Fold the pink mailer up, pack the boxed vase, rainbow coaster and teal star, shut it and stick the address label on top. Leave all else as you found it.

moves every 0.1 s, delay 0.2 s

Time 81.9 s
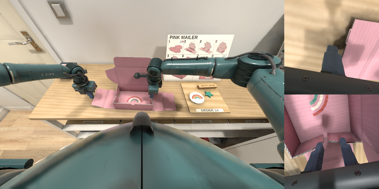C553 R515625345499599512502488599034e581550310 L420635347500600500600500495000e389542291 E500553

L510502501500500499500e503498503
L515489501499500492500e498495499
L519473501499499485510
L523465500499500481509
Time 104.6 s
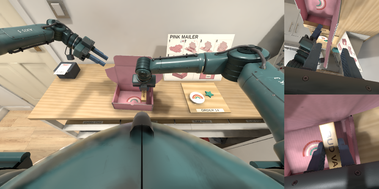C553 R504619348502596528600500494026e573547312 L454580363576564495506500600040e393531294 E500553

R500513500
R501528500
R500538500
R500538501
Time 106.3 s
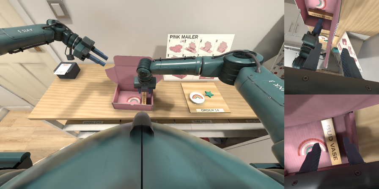C553 R507619345501599513600500494056e577546311 L454580363576564495506500600040e393531295 E500553

R561499484499500500540e556494477
R562502487e553494473
R561505492499500500500e547496471
R562508496e545499467
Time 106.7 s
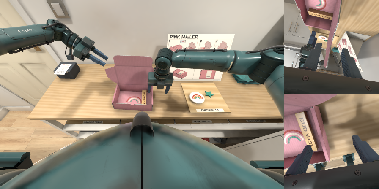C553 R529614338500600508600500494092e598544303 L454581363576564495506500600040e393531294 E500553

R562509499e538500467
R561509500e533500467
R561509501e530499466
R562509501e527499466
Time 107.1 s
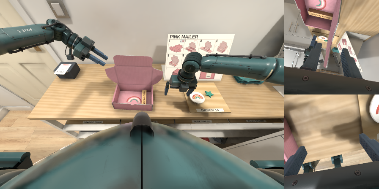C553 R555617337500600507600500494109e615543289 L454581363576564495506500600040e393531294 E500553

R561509501e522498469
R557508501500500500500e518498472
R536505501
R514502500
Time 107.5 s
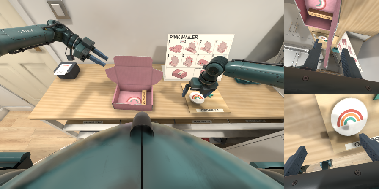C553 R581621337501600507600500494109e625543275 L454581363576564495506500600040e393531294 E500553

hold
hold
hold
hold
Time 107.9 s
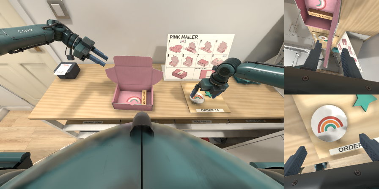C553 R588622337501600507600500494109e626543273 L454581363576564495506500600040e393531294 E500553

R500511510
R501522520499500500500
R501531520
R501530514
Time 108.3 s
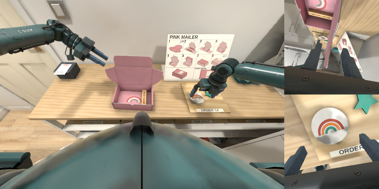C553 R588626341501600507600500494109e624544278 L454581363576564495506500600040e393531295 E500553

R501522507
R500512503
R500505501
R500502500
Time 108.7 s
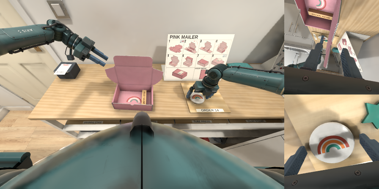C553 R588636345501600506600500494109e620549282 L454581363576564495506500600040e393531294 E500553

hold
R500500499500500501492
hold
R500500500500501500492
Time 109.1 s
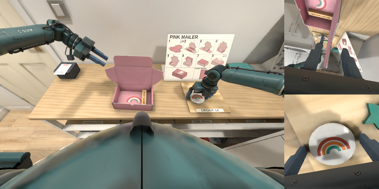C553 R588636344500600506600500494109e620549282 L454581363576564495506500600040e393531294 E500553

R500500500500500500492
R500500500500500500500
R500500500500500500492
R500500500
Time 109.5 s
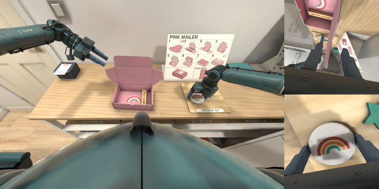C553 R588636344500600506600500494093e620549281 L454581363576564495506500600040e393531294 E500553

R500500500500500500492
hold
R500500500500500500492
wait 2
R494477498
R485456494e506481496
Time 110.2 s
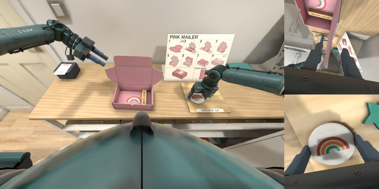C553 R588636344500600506600500494089e620549281 L454581363576564495506500600040e393531294 E500553

R469455488
R455468483
R447476482500500499500
R445480483
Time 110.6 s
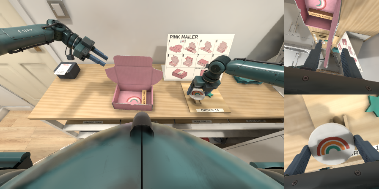C553 R576620340500600507600500494089e621543281 L454580363576564495506500600040e393531295 E500553

R442486490e477496528
R440492497e470498533
R439497502e462500536
R439499505
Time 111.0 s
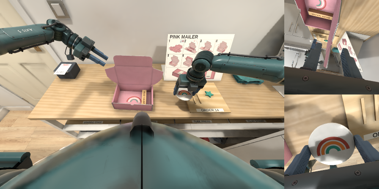C553 R551613336501600507600500494089e612541292 L454580363576564495506500600040e393531295 E500553

R439500507
R439500507
R439500507
R438500507e445502521
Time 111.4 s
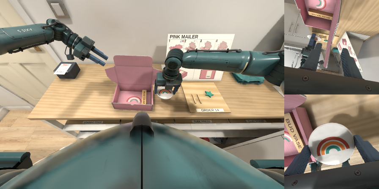C553 R526613338501600506600500493089e593543306 L454580363576564495506500600040e393531294 E500553

R439500507
R439500507
R439504507
R444511507501500500500
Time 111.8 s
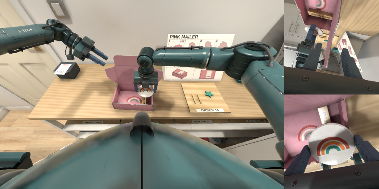C553 R499614341501600506600500493089e568545313 L454580363576564495506500600040e393531294 E500553

R461530507e457516496
R481545506e475522493
R496534504e490518495
R500515501e498507498
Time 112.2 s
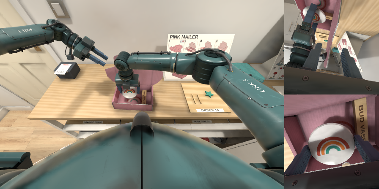C553 R482625344501600506600499493089e549552312 L454580363576564495506500600040e393531294 E500553

R501502501
hold
R501502501
R501516503
